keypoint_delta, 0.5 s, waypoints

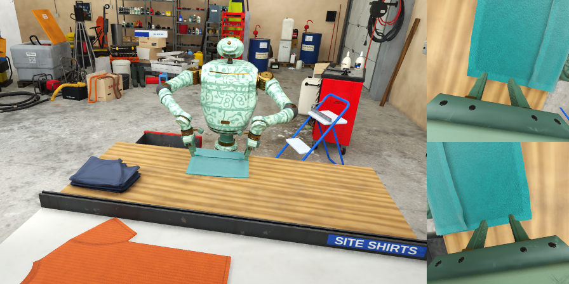R -87 781 1622, 26 97 4, -10 6 -99, 46. L 211 778 1589, -25 96 8, 10 -6 99, 45. Base. Camera 1697, 1 40 92, 100 -3 0

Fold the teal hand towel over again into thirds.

R500501498500500501500500501 L500501498500500501500500501 B538500500
